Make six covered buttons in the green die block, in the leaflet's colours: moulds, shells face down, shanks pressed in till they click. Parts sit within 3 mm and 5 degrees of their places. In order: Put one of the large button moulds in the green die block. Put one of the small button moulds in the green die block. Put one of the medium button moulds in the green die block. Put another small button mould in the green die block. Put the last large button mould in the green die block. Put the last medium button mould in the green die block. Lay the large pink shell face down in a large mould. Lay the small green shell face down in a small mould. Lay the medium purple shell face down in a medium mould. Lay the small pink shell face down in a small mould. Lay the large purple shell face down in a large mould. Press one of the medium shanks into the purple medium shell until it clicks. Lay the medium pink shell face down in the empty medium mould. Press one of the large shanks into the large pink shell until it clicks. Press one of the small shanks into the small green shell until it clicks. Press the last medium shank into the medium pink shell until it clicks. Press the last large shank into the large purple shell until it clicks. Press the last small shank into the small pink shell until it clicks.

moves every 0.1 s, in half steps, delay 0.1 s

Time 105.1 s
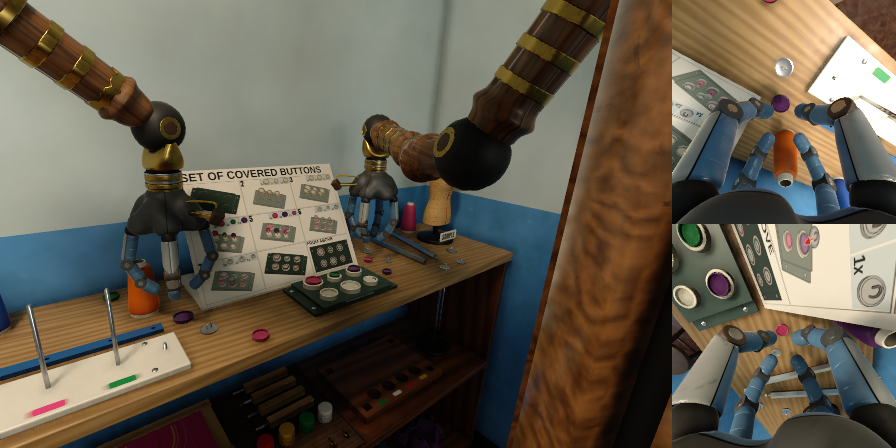C516 R527573486500600500542500591036t500472679i528500679m500528679r472500679e553506384 L428573400500600500541500409049t500534679i534500679m500466679r466500679e387438329

hold
hold
hold
R501544496 L509542503
R501584492498500500500e499496506 L515580506
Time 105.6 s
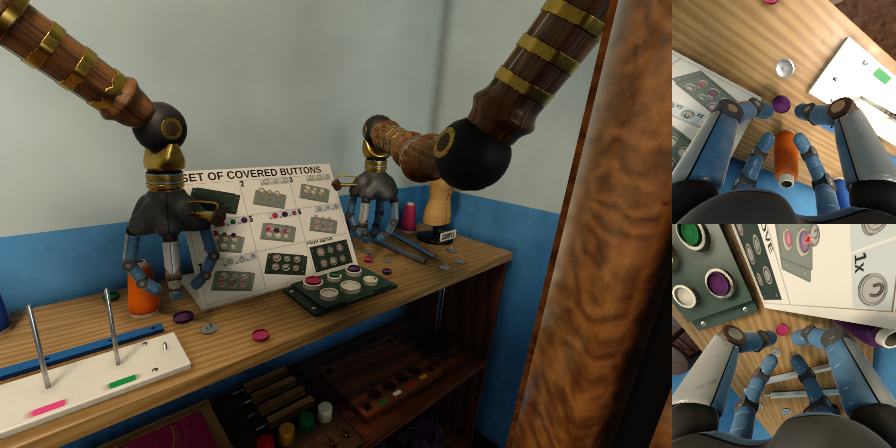C516 R527573486500600500542500591036t500472679i528500679m500528679r472500679e553506384 L428573400500600500541500409049t500534679i534500679m500466679r466500679e387438329

R503574493 L515570504
R502540498 L506540501
R504520497 L502522498
R503510495 L501514496
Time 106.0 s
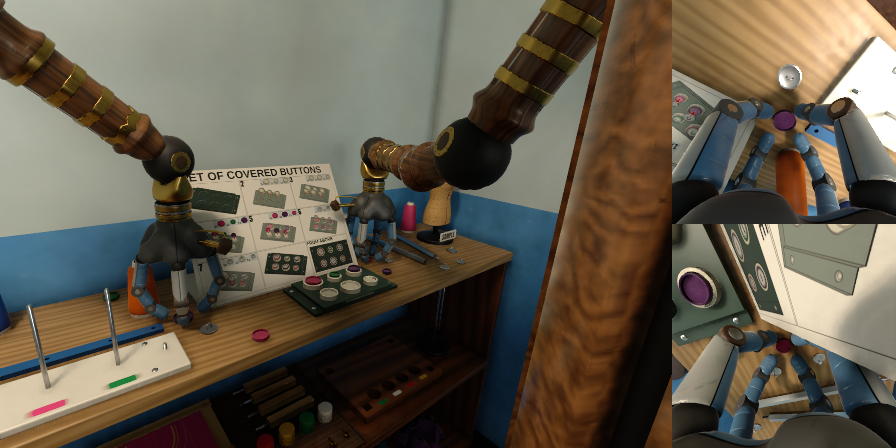C516 R527588485500600499542501591036t500472679i528500679m500528679r472500679e553506385 L430587402500600500541500409049t500534679i534500679m500466679r466500679e392447333

R503506495
hold
Rt500499500
hold
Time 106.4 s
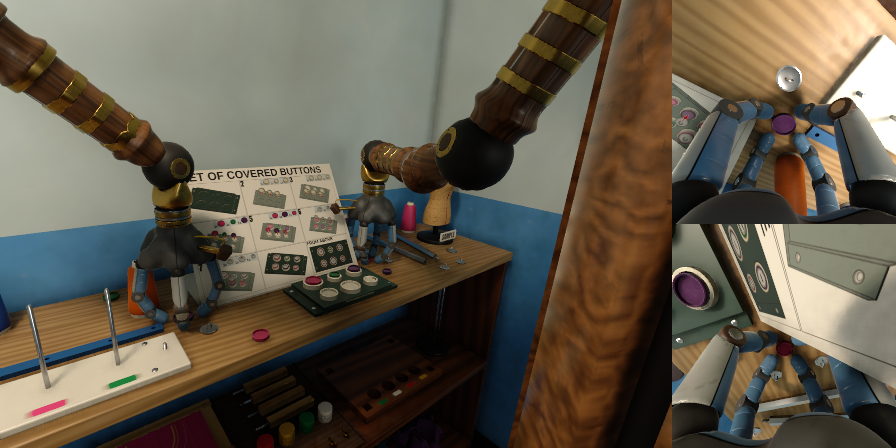C516 R527589485500600500542500591036t500472679i528500679m500528679r472500679e554506385 L430589401500600500541500409048t500534679i534500679m500466679r466500679e393449333

Rt500503500i497500500m500497500r503500500 Lt500497500i497500500m500503500r502500500
Rt500505500i495500500m500495500r505500500 Lt500495500i495500500m500505500r505500500
L504502499
Rt500505500i495500500m500495500r505500500 Lt500495500i495500500m500505500r505500500
Rt500505500i495500500m500495500r505500500 Lt500495500i495500500m500505500r505500500
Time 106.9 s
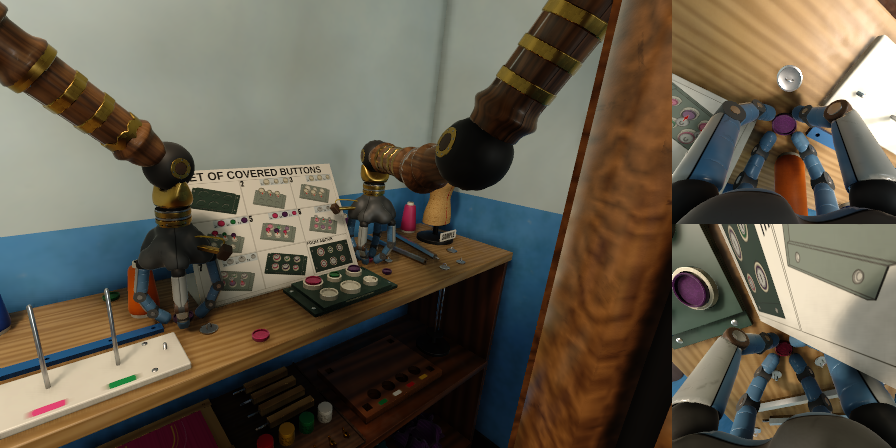C516 R527589485500600500542500591027t500477679i524500679m500524679r477500679e554506385 L430589401500600500541500409040t500530679i530500679m500470679r470500679e393449333

Rt500505500i495500500m500495500r505500500 Lt500495500i495500500m500505500r505500500
Rt500500499i495500500m500499500r502500500 Lt500495500i495500500m500505500r505500500
Rt500502498i496500498m500496498r503500498 Lt500498499i497500499m500503499r502500499
Lt500498498i496500498m500504498r503500498
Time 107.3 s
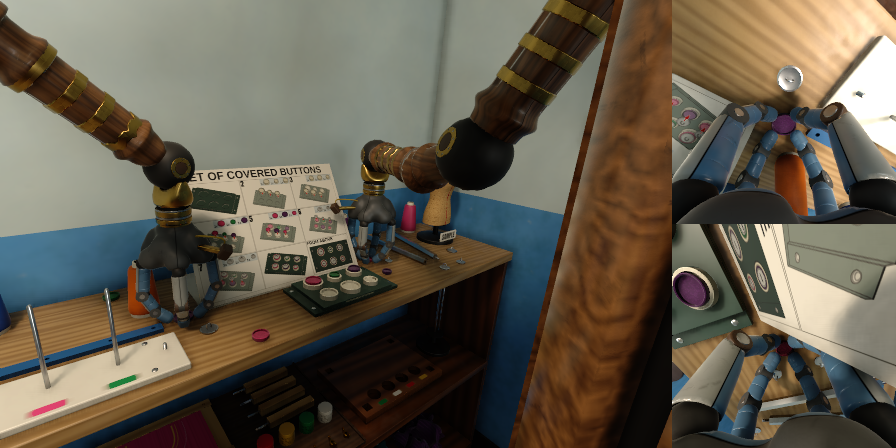C516 R527589485500600500542500591023t500479679i521500680m500522680r479500680e554506385 L430589401500600500541500409034t500526680i527500680m500473680r473500680e393448333

Ri498500498r504500498
Li497500498
Rm500498499 L502502498
Le504510501
hold
